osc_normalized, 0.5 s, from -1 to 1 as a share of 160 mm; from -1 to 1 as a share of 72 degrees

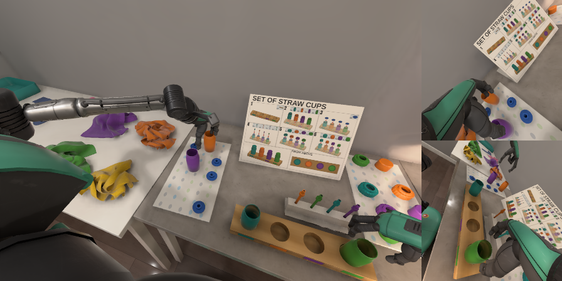R 386 -255 128, 3 0 -100, 38 92 1, 65, tips 15 7 125, 24 87 126, 7 86 125, -10 40 66, -21 39 60. L 470 262 203, 0 0 -100, -99 11 0, 76, tips 15 -1 125, 24 -92 126, 6 -92 125, -10 -40 66, -21 -39 60. Base. Head 28 42. Camera 80 39 615, 64 34 -68, 46 -89 -1

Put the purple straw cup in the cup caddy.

[0.000, 0.000, 0.000, 0.000, 0.000, 0.000, -0.35, 0.000, 0.000, 0.000, 0.000, 0.000, 0.000, 0.000, 0.000, 0.000, 0.000, 0.000, 0.000, 0.000, 0.000, 0.000, -0.017, 0.362, -0.347, 0.000, 0.002, -0.008, -0.59, 0.000, 0.000, 0.000, 0.000, 0.000, 0.000, 0.000, 0.000, 0.000, 0.000, 0.000, 0.000, 0.000, 0.000, 0.000, 0.000, 0.000, 0.000, 0.000, 0.000]
